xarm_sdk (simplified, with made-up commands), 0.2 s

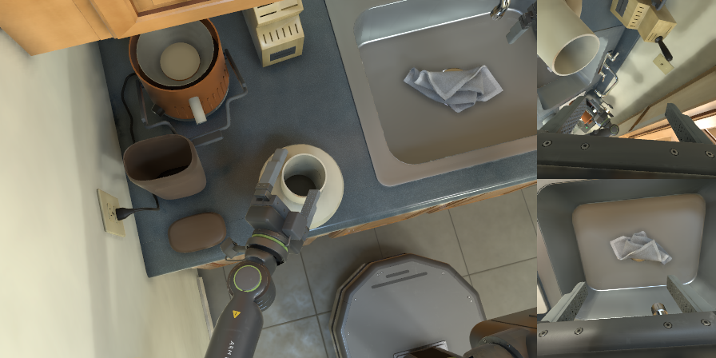R 641 -233 1099, 0 0 -100, 0 100 0, 110. L 445 339 1229, 77 -57 -30, 56 38 74, 110. Camera 291 427 2151, 17 -4 -98, -24 -97 0
right.set_servo_cartesian([640.9, -233.5, 1099.5, -179.9, -0.1, -180.0])
right.set_gripper_position(850)
left.set_servo_cartesian([445.2, 339.0, 1228.8, 111.9, 37.4, 67.4])
left.set_gripper_position(850)

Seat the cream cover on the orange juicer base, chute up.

right.set_servo_cartesian([641.1, -233.6, 1099.3, -179.9, -0.1, -180.0])
left.set_servo_cartesian([415.3, 346.4, 1185.5, 123.2, 47.7, 87.7])
